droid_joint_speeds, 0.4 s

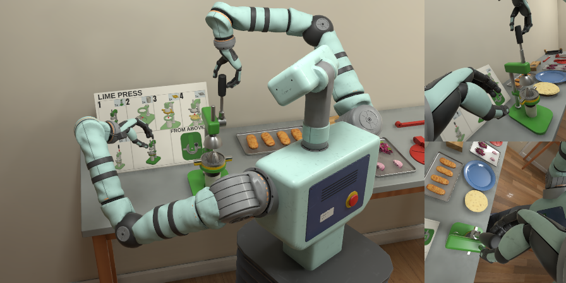R joints 135 42 -98 75 -88 129 -25, 446 -53 422, 38 27 -89, -72 -51 -47, 36, tips 13 15 104, 17 64 105, 3 64 105. L joints 43 41 10 93 142 -118 35, 461 224 299, -27 -59 -77, -61 72 -34, 27, tips 12 -19 104, 18 -59 105, 4 -59 105. Torso joints 310. Base. Camera -635 851 1103, 66 -52 -54, -62 -78 0

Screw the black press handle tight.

[0.06, 0.08, -0.07, 0.12, -0.20, -0.17, -2.20, 0.54, 0.000, 0.000, 0.000, 0.000, 0.000, 0.000, 0.000, 0.000, 0.000, 0.00, 0.00, 0.00, 0.00, 0.00, 0.00, 0.00, 0.66, 0.000, 0.000, 0.000, 0.000, 0.000, 0.000, 0.000, 0.000, 0.000, 0.000, 0.000, 0.000, 0.000]
